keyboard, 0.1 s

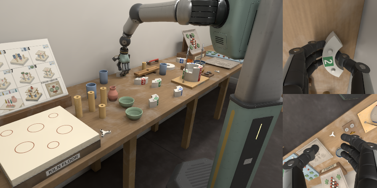R 706 184 1498, 0 100 0, -95 0 -30, 49, tips 0 -35 144, 23 33 146, 0 33 146, -23 33 146. L -119 506 1404, -9 99 8, -65 -12 75, 20, tips 0 17 143, 23 -17 145, 0 -20 146, -23 -16 145. Base. Camera 536, 2 44 90, 100 -5 0

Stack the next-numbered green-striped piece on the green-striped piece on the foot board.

L> d1 r8 w1 x15
